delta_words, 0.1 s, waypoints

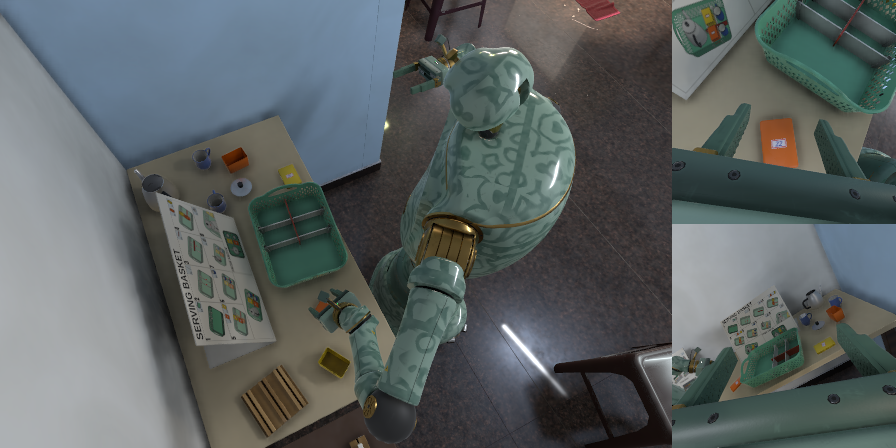R 215 979 967, -92 7 -38, -34 34 88, 110. L -34 1184 333, -45 76 48, 73 1 68, 71. Base. Camera 1310, 0 90 44, 100 0 0

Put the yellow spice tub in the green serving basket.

R up 1 L right 24 down 9 near 53 tipaway 1 ccw 2 B500500500
